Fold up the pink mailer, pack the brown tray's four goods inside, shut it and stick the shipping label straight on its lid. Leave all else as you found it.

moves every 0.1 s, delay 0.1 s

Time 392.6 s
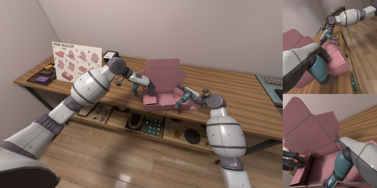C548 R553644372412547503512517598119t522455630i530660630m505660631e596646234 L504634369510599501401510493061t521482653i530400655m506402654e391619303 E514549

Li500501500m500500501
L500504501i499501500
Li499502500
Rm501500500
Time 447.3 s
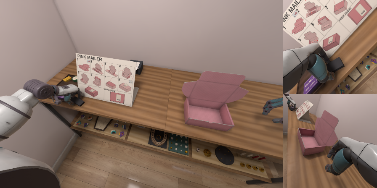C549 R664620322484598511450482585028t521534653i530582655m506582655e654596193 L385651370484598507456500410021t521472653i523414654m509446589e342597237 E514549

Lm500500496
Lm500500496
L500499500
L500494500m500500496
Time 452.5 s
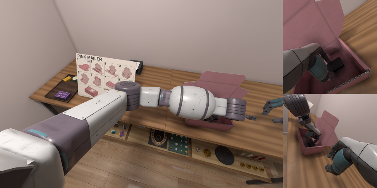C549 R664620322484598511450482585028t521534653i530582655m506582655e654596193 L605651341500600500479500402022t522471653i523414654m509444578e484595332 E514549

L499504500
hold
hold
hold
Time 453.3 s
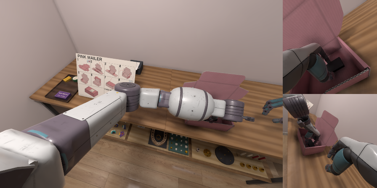C549 R664620322484598511450482585028t521534653i530582655m506582655e654596194 L605652341500600500479500402023t522472653i523414655m509444578e484595332 E514549

L500496501t500501500i500499500
L499488500i500499500
L497466500t500505500i499495500m500500501e500485508
L493447500t500507500i499492500m500501507e497477514
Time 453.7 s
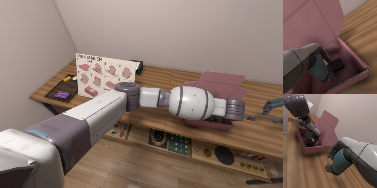C549 R664620322484598511450482585028t521534653i530582655m506582655e654596193 L604650341500600500479500402025t521474653i523412655m509444578e484595332 E514549

L476446503t500510500i499489500m500502509e482478517
L456460504t500510500i499489500m500502509e463486518
L442472507t500511500i500489500m500500507e449491517
L436481507t500511500i500489500m500499505e443495514
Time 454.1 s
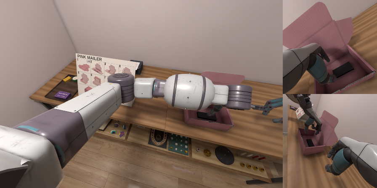C549 R664620322483598511450482585028t521534653i530582655m506582655e654596194 L594630342501600500479500402040t521484654i521400655m509447587e475587339 E514549

L435485508t500509500i500491500e440496511
L435486507e439495508
L435485507m500500501e437493505
L434485507e436491501
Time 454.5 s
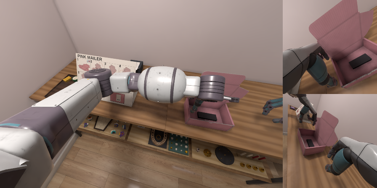C549 R664620322483598511450482585028t521534653i530582655m506582655e654596193 L567622344501600500479500402058t521495654i521389655m509446592e450585344 E514549

L434485507e435489497
L434486507e434487494
L434486507e433486490
L434487508e432485485
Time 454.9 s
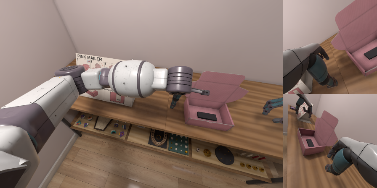C549 R664620322483598511450482585028t521534653i530582655m506582655e654596193 L540616347501600500479500402059t521496654i521388655m509446593e422580343 E514549

L435489511500499501500e431484479
L435493514500498501500e431483474
L436497520499498500500e433482469
L438501526499498500500e436482466
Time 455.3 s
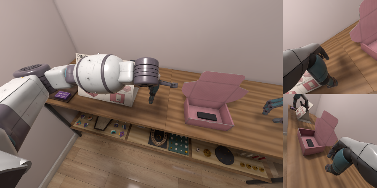C549 R664620322483598511450482585028t521534653i530582655m506582655e654596194 L512611351500600501480501402059t521496654i521388655m509446593e392574334 E514549

L438501526500498500500e441481462
L437500523500498500500e444480458
L436499518500498500500e447477455
L435498514500497500500e450475453
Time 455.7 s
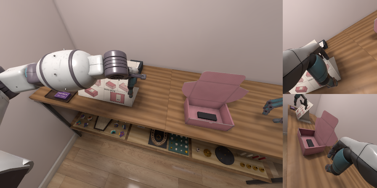C549 R664620322483598511450482585028t521534653i530582655m506582655e654596193 L485611361500600500483500401059t521496654i521388655m509446593e366566317 E514549

L434498510500497500500e453473449
L434498508e458472447
L435498511500498500500e463471448
L436500514500497500500
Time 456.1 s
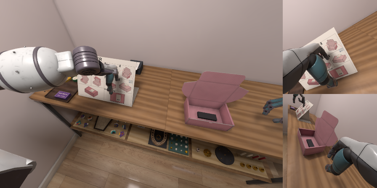C549 R664619322483598511450482585028t521534653i530582655m506582655e654596193 L457610366500600500486500401059t521496654i521388655m509446593e346554295 E514549

L436499518
L436500518500498500500
L436499518500497500500
L436499517
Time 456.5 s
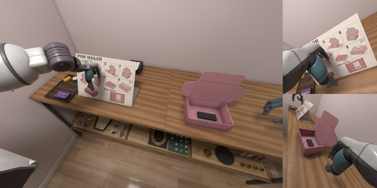C549 R664620322483598511450482585028t521534653i530582655m506582655e654596193 L429610373500600500489500401059t521496654i521388655m509446593e335543276 E514549

L436499517501498500500
L436499518501498500500
L436501517500497500500
L437504516
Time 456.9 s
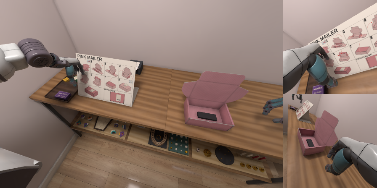C549 R664620322483598511450482585028t521534653i530582655m506582655e654596193 L402610380500600500492500400059t521496654i521388655m509446593e331536263 E514549

L438512511501501500500e497494485
L440523505501505501500
L445533498501509501500
L451542493500511500500
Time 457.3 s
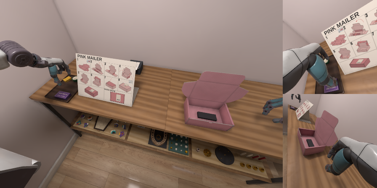C549 R664620322484598511450482585028t521534653i530582655m506582655e654596194 L375615385500600500491500400059t521496654i521388655m509446593e329532256 E514549

L462543494500509500500
L473540496501506501500
L484531497501504501500
L490519498
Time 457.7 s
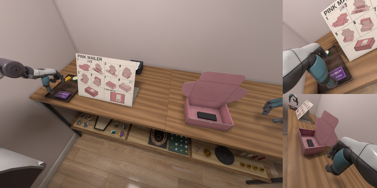C549 R664620322484598511450482585028t521534653i530582655m506582655e654596194 L359633383500600500477500403059t521496654i521388655m509446593e329532256 E514549

L496508499500501500500
hold
hold
hold
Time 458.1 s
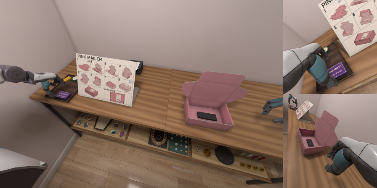C549 R664620322484598511450482585028t521534653i530582655m506582655e654596194 L356638382500600500475500403059t521496654i521388655m509446593e329533257 E514549

L504516511505500499500
L507529521509500498500
L506528517
L502515507
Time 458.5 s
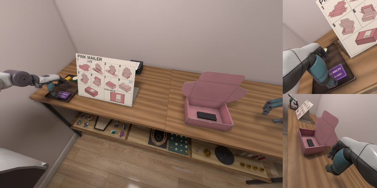C549 R664620322484598511450482585028t521534653i530582655m506582655e654596194 L358646388502600507475508403059t521496654i521388655m509446593e330536261 E514549

L500506500501500500500
hold
Lt500499500
hold
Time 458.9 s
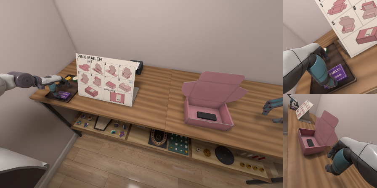C548 R664620323483598511450482585028t521534653i530582655m506582655e654596194 L358647388502600508475508403059t521496653i521388655m509446593e330538264 E514549

hold
L500503502t501500500
L501502504
L502502508
